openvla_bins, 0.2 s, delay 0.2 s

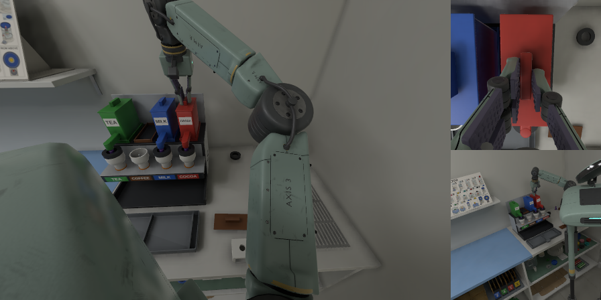R -143 -188 540, -2 58 81, 100 -3 5, 12. Base. Head 42 38. Camera 546, 0 -79 -62

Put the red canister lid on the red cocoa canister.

128 128 128 128 128 128 57 128 128 128 128 128
